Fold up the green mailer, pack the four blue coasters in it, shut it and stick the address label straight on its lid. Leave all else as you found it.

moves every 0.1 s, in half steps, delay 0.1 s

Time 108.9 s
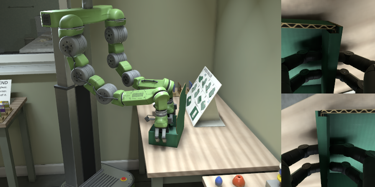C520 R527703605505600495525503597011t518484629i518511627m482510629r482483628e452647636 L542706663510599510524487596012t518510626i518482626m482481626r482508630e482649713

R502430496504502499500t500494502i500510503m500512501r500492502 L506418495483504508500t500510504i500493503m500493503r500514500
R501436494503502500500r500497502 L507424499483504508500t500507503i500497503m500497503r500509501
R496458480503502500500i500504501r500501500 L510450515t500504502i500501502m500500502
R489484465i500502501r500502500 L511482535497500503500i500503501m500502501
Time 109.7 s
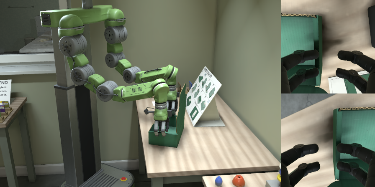C520 R526692600505600499527500596029t518477631i518522629m482523630r482477630e454643632 L545692666505600499527500596030t518523630i518477630m482476631r482522630e484646716

R496534501i500502502 L497532503
R496540498i500502504 L497538503i500499503
R496538498i500503506 L498538504i500498504
R495532497i500504508m500502504 L498532507i500497506
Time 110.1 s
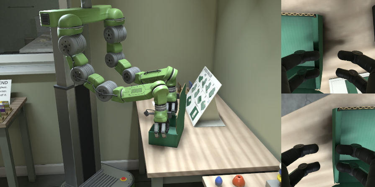C520 R527694600507600499526499596028t518477631i518521625m482522628r482477630e454643632 L545694666506600496526502596028t518523630i518479626m482478628r482522630e484646716

R495512497i500505509m500502505 L498512507i500496507m500498503
R495488497i500506510 L498488507i500495508m500498504
R496468498i500506509m500503505 L498466504i500495508e502492496
R496452501m500501502 L497450503i500496506
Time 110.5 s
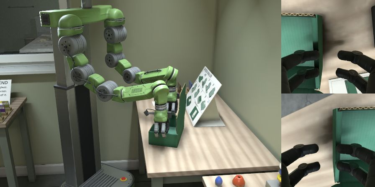C520 R526692600505600499527499596029t518477631i518522630m482523631r482477630e454642632 L545693666504600497526501596029t518523630i518478629m482476630r482522630e484646716

R495458504i500501501m500499499 L496458501i500500501m500501499
Ri500498497 L493480503i500503497
Ri500497496m500499498 Li500503496
Ri500498496
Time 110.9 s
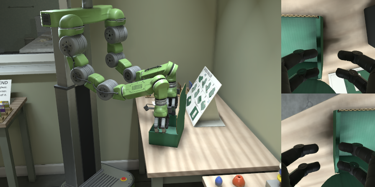C520 R526686600505600498527500596032t518477631i518525634m482523632r482477630e454640632 L544686667505600498526500596031t518523630i518476633m482477631r482522630e484643716

hold
hold
hold
R497498500
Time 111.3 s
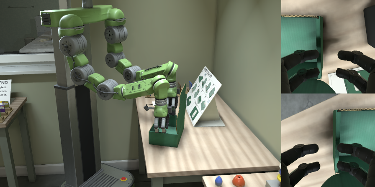C520 R526686600505600499527500596030t518477631i518523631m482523631r482477630e454640632 L545686666505600499526500596030t518523630i518477631m482477631r482522630e485643716

hold
hold
hold
Lt500502502i500498501m500498502r500503502
Lt500511510i500488510m500488511r500513511
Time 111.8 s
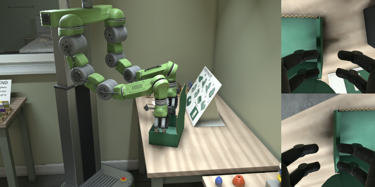C520 R526686599505600499527500596030t518477631i518523631m482523631r482477630e454640632 L545686666505600499527500596030t518523630i518477631m482477631r482522630e485643716

Lt500529517i500469517m500469517r500532517
Lt500540514i500461514m500461514r500539514
Lt500538506i500466506m500466506r500534506
Li500480500m500479500r500520500
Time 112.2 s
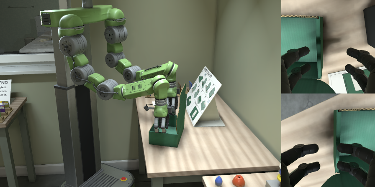C520 R526686599505600498527500596030t518477631i518523631m482523631r482477630e454640632 L545686666505600499526500596097t518557648i518444648m482444648r482556648e485643716

Lt500512499i500487499m500487499r500513499
Lm500493499r500507499
hold
hold
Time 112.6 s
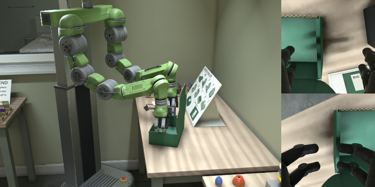C520 R526686599505600499527500596030t518477631i518523631m482523631r482477630e454640632 L545686666505600499526500596126t518574647i518426647m482426647r482574647e485643716

Rt500497503i500503503m500503503r500497504
Rt500485512i500516513m500516512r500484513
Rt500466517i500535517m500535517r500465517
Rt500456512i500544512m500544512r500456512
Rt500466504i500531505m500531505r500468505
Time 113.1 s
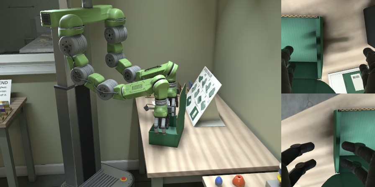C520 R526686599505600498527500596077t518454646i518547646m482547646r482454646e454640632 L545686666505600499526500596126t518575647i518426647m482426647r482574647e485643716

Rt500480499i500520499m500519499r500480499
Ri500508499
hold
R497498503t500502500i500499500m500500499r500501500 L498498501t500498500i500501500m500501500r500499500
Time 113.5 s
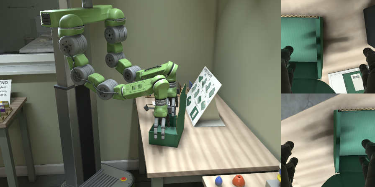C520 R526686599505600498527500596126t518426647i518574647m482574647r482426647e454640632 L545686666505600499526500596126t518575647i518426647m482426647r482574647e485643716

R491494508511498494500t500510500i500493500m500493500r500507500 L496472511496484501500t500493500i500507500m500507500r500493500
R480490516523498487500t500513500i500488500m500488500r500512500 L493436526487462503500t500488500i500512500m500512500r500488500
R471486521532498479500t500511500i500489500m500488500r500511500 L502434563486450501500t500489500i500511500m500511500r500489500
R468484524534496478500t500507499i500490499m500489499r500510499 L520464605491450502500t500491499i500510499m500510499r500489499
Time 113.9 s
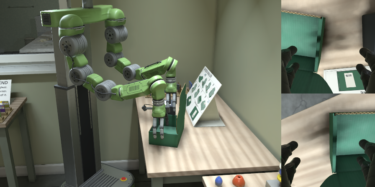C520 R524685602511599509525489596112t518437647i518565647m482564647r482436647e451641631 L544678670505600494510506599114t518565647i518435647m482435647r482565647e484641718

R477488516526496484500t500505500i500490500m500489500r500511500 L536490630495450504500t500494499i500510499m500510499r500489499
R491494508512498493500t500504500i500489500m500489500r500511500 L543496635497452503500t500495500i500511500m500511500r500489500
Rt500505500i500489500m500488500r500512500 L545498636497452503500t500495500i500512500m500512500r500488500e501500540
Rt500507500i500489500m500488500r500511500 L544498637497452503500t500493500i500512500m500512500r500487500e508502535
